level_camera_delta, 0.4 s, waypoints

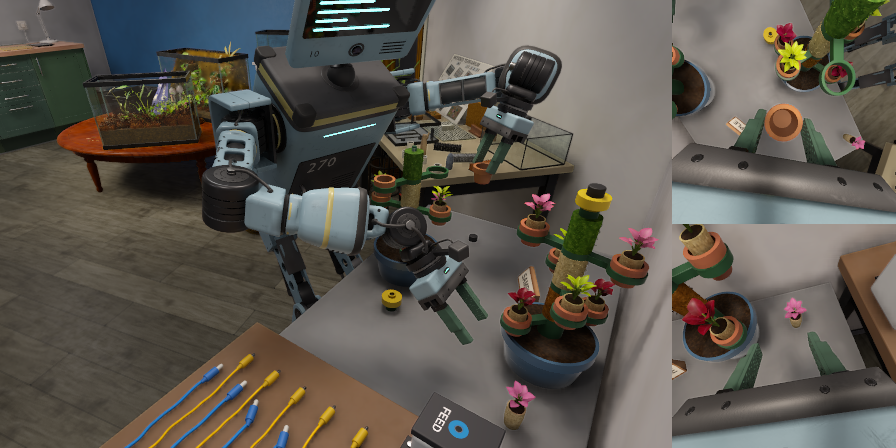R 230 517 531, 57 70 -44, -60 -1 -80, 63. L 338 358 882, -33 94 -8, -23 0 97, 48. Base. Camera 1373, -1 50 86, 100 2 0

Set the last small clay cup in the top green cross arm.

R519562453487505483500 L413468547500543500498
